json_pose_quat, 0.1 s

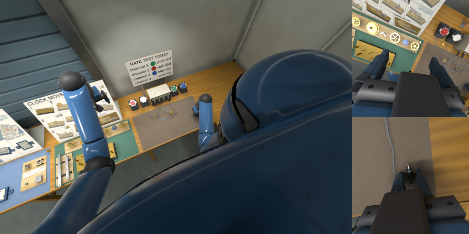R 394 -464 14, 17 -4 -98, -25 -97 0, 28. L 624 47 303, 28 0 -96, 0 -100 0, 94. Camera 83 -39 862, 39 -29 -87, -60 -80 0
{"right": {"position": [0.394, -0.464, 0.014], "rotation": [0.011, 0.988, -0.126, 0.087], "gripper": 0.028}, "left": {"position": [0.624, 0.047, 0.303], "rotation": [0.000, -0.990, 0.001, -0.139], "gripper": 0.094}}

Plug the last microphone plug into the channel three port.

{"right": {"position": [0.394, -0.464, 0.013], "gripper": 0.000}}
